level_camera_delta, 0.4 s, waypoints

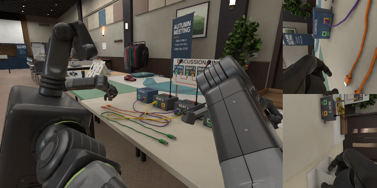R 299 202 331, 61 74 -29, 43 0 90, 18, tips 15 24 124, 15 71 126, 6 43 74, -10 40 66, -21 39 60. L -225 302 1080, -43 71 56, -76 6 -65, 19, tips 15 -23 124, 16 -71 125, 6 -43 74, -10 -40 66, -22 -39 60. Base. Camera 365, 0 24 97, 100 0 0

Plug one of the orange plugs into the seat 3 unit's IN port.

R500499500500500500499t500499500i500501499m500500499r500500500l499501499 L500508504501496499501t500501500i500500500m501499499r500500499l501499499 B500500500
